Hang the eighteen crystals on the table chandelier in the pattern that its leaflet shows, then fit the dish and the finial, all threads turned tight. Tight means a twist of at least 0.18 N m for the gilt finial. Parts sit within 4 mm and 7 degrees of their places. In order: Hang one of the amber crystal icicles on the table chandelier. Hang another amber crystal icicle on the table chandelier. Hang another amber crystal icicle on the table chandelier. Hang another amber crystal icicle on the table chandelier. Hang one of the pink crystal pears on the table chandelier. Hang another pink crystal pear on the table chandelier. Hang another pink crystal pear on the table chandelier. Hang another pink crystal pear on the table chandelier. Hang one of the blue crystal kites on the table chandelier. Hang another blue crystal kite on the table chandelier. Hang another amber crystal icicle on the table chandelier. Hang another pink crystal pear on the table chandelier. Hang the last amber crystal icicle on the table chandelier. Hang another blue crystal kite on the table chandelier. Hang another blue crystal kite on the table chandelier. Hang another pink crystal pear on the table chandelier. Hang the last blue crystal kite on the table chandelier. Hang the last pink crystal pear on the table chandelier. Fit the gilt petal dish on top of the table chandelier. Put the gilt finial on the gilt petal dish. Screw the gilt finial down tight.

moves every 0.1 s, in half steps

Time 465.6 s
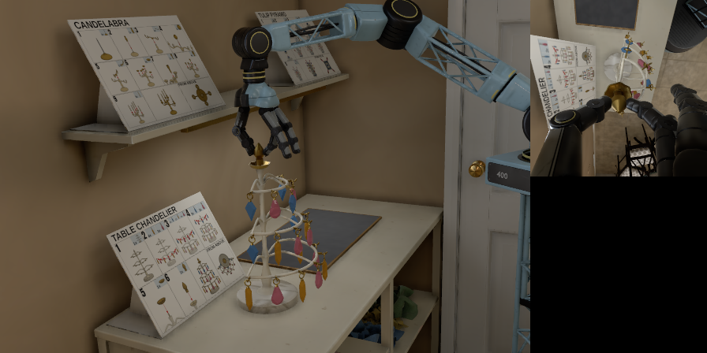C515 R492586649500600500586500448022t500477676i530595677m500522678r470597676e596511699

R499502498502588499500e506482479
R498502499502592499500
R498502499500592500500m500487496
R498502499500592500500
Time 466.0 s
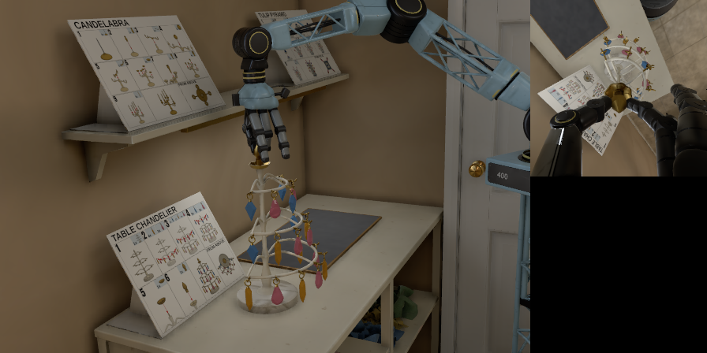C515 R492585649500600500536500407022t500477676i530595677m500522678r470597676e597506694

R496502499500592500500e504482478
R496502499502592499500m500487495
R496502499500594500500
R494502502500596500500e504484478
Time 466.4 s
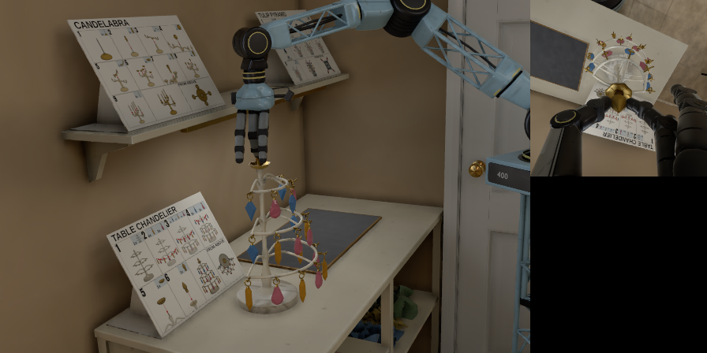C515 R492585648500600500471500404022t500477676i530595677m500522677r470597676e599502689

R494502502500596500500
R495504504502596499500
R495502504502596499500e505486474
R495502504502596499500
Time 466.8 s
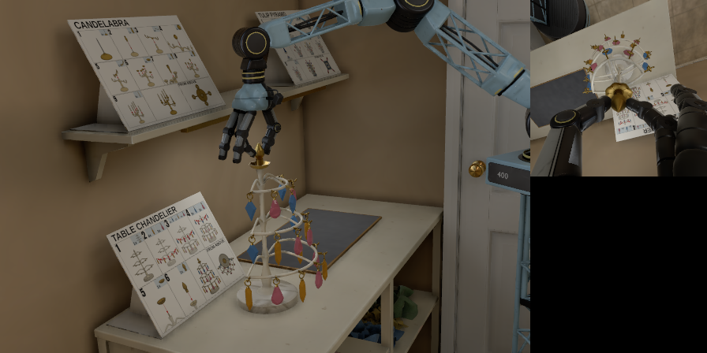C515 R491585648501600500417501444022t500476676i530595677m500521677r470597676e600499683

R497504505501596502500
R497504505501596502500
R499502502500596500500e506488477
R499504502502596499500
